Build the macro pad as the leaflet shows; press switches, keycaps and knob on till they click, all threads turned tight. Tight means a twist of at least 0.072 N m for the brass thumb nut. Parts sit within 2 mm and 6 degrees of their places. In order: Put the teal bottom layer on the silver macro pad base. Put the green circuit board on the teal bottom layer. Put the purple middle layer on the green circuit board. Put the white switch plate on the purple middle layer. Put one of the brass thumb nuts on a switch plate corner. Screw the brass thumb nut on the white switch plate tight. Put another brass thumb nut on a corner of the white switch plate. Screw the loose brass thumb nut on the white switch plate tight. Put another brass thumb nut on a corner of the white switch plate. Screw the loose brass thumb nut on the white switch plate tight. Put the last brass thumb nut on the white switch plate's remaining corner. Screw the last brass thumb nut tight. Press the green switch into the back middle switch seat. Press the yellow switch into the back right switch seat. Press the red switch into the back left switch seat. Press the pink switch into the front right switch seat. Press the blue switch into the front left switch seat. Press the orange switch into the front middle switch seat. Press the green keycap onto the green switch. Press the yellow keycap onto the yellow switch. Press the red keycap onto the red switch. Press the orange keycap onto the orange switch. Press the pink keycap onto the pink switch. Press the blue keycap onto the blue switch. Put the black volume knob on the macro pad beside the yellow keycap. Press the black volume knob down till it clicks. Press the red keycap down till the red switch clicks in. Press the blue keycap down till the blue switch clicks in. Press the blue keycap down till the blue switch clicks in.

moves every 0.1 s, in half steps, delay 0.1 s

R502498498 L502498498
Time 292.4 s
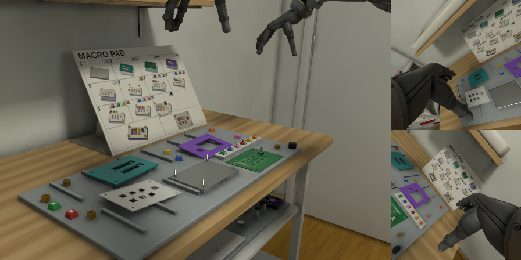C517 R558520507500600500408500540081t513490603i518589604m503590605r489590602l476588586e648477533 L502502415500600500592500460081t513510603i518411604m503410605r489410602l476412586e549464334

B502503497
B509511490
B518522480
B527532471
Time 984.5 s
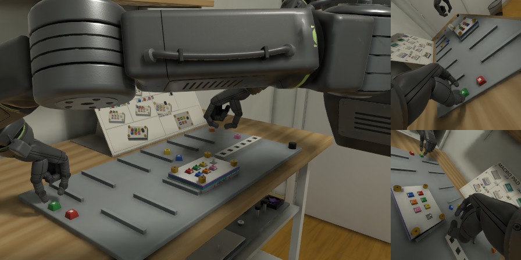C517 R518561458495600497401495516004t515527590i515552592m506536562r492534555l482533550e584476505 L436577400500600500446500416011t512477605i513444605m505464563r492466556l482467550e473508337

R534466578505428495500e590448497
R525466570504438499500e560444483
R516468562504450501500e551484500
R514476554502456500500e555538523
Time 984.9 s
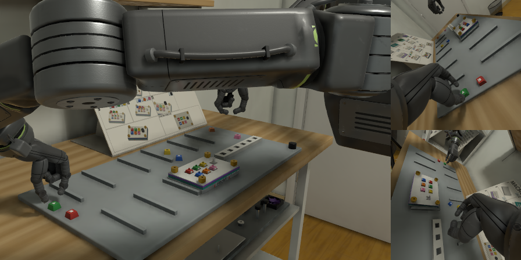C517 R524556472499600499404499473004t515527590i515552592m506536562r492534555l482533550e603471507 L436577400500600500446500416011t512477605i513444605m505464563r492466556l482467550e473508337

R515488540501464496500e546568534
R517500530501470496500e535568529
R513504517500482498500
R507504507
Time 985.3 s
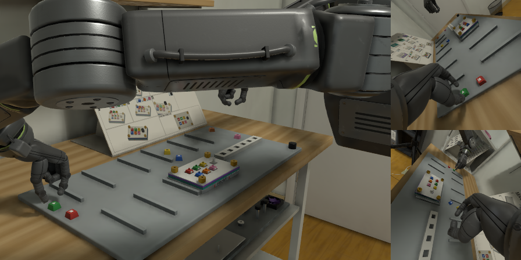C517 R526553480500600500412500452004t515527590i515552592m506536562r492534555l482533550e611479511 L436577400500600500446500416011t512477605i513444605m505464563r492466556l482467550e473508337

hold
hold
hold
hold
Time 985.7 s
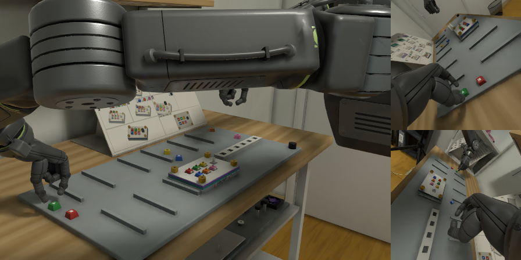C517 R527554481500600500414500449004t515527590i515552592m506536562r492534555l482533550e612481512 L436577400500600500446500416011t512477605i513444605m505464563r492466556l482467550e473508337

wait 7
L504496501
hold
hold
hold
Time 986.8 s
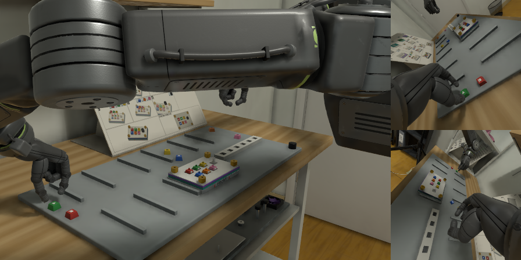C517 R527554481500600500414500449004t515527590i515552592m506536562r492534555l482533550e612481512 L436577400500600500446500416011t512477605i513444605m505464563r492466556l482467550e473508337

L502512500
L502524500
L502528500
L502522500
L502512500
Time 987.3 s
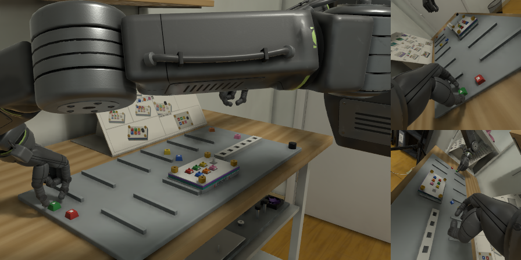C517 R527554481500600500414500449004t515527590i515552592m506536562r492534555l482533550e612481512 L436580400500600500446500416011t512477605i513444605m505464563r492466556l482467550e473509337

hold
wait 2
Lt500496500i500502500
Lt500494500i500504500
hold
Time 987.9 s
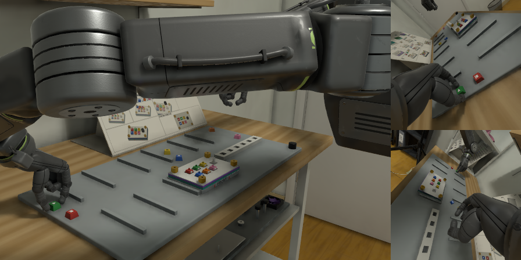C517 R527554481500600500414500449004t515527590i515552592m506536562r492534555l482533550e612481512 L436582400500600500446500416010t513477605i513444605m505464563r492466556l482467550e473510338

Lt500494500i500504500
Lt500498500
Lt500495498i500504499m500500499r500500499
Lt501491496i501508497m500500498r500500497l500500498
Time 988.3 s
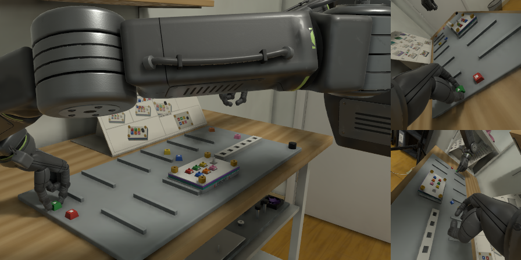C517 R527554481500600500414500449004t515527590i515552592m506536562r492534555l482533550e612481512 L436582400500600500446500416005t512473605i513447606m505464563r492466556l482467550e473510338

Lt501487496i502512496m500500497
Lt501488496i502511496m500500497
Lm500500497r500500498l501500498
Lm500500497r500500498
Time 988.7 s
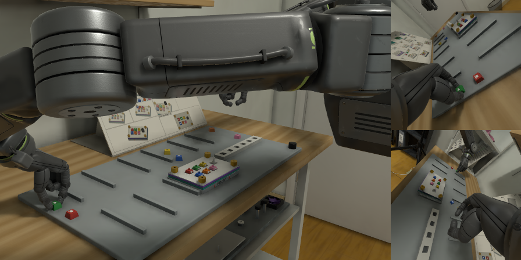C517 R527554481500600500414500449004t515527590i515552592m506536562r492534555l482533550e612481512 L436582400500600500446500416003t512471604i513449605m506464559r492466553l482467548e473510338

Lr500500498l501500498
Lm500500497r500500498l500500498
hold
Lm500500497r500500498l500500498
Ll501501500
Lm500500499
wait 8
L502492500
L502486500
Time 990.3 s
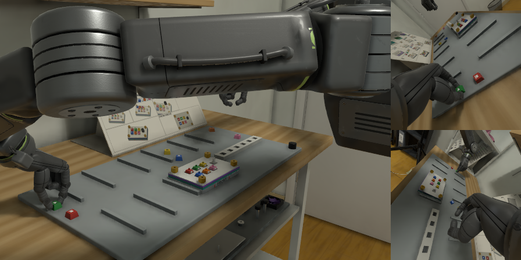C517 R527554481500600500414500449004t515527590i515552592m506536562r492534555l482533550e612481512 L436582400500600500446500416003t512471604i513448605m506463554r492466549l483468545e473510338

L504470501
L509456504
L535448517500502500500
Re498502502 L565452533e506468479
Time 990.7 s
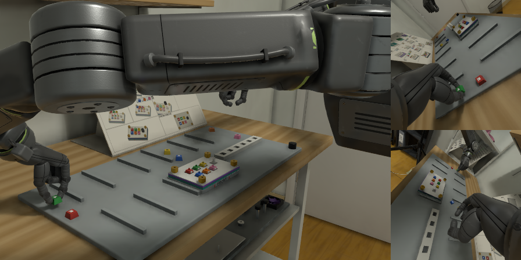C517 R527554481500600500414500449004t515527590i515552592m506536562r492534555l482533550e612481512 L436578401500600500446500416003t512471604i513448605m506463554r492466549l483468545e473508337

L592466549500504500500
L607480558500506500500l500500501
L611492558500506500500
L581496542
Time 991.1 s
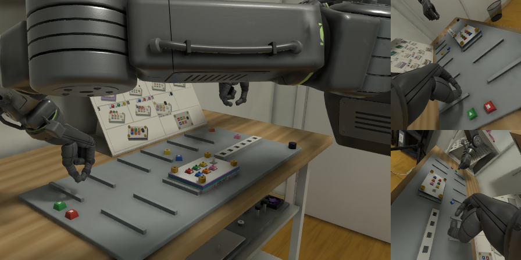C517 R527554481500600500414500449004t515527590i515552592m506536562r492534555l482533550e612481512 L449572408500600500444500417000t513464602i514455603m506463554r492466549l483468545e474504333

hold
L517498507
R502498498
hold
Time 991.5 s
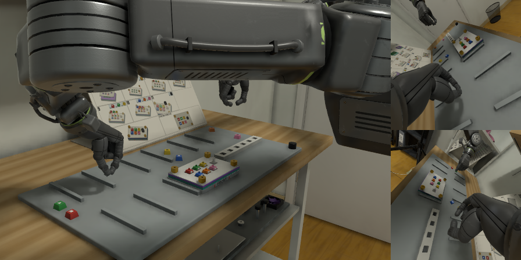C517 R527554481500600500414500449004t515527590i515552592m506536562r492534555l482533550e612481513 L459571413499600500443499418000t513464602i514455603m506463554r492466549l483468546e474503333

Lt500504501i499495502m500500504r500500503l500500503
Lt500513503i499489503
hold
Li499494501m500500502r500500502
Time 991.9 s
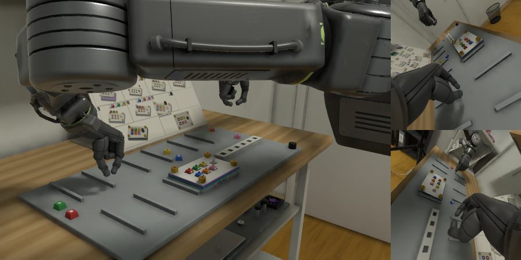C517 R527553481500600500414500449004t515527590i515552592m506536562r492534555l482533550e612481512 L459571413500600500443500418002t513471604i513448605m506464557r492466552l482468548e474503333

Lt500504500m500500502l500500501
Lr500500502
Lm500500502
Lr500500502l500499501
Lm500500502
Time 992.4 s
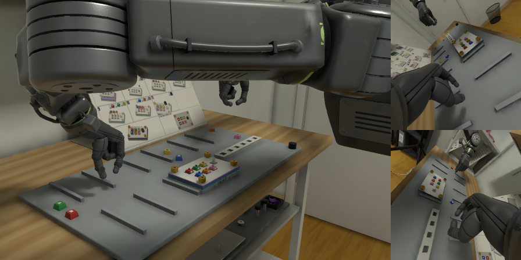C517 R527553481500600500414500449004t515527590i515552592m506536562r492534555l482533550e612481512 L459571413500600500443500418010t513477604i513444606m506464560r492466554l482468549e474503333

hold
Lm499500502
L502492498
L502484498
L502476498
L502470498
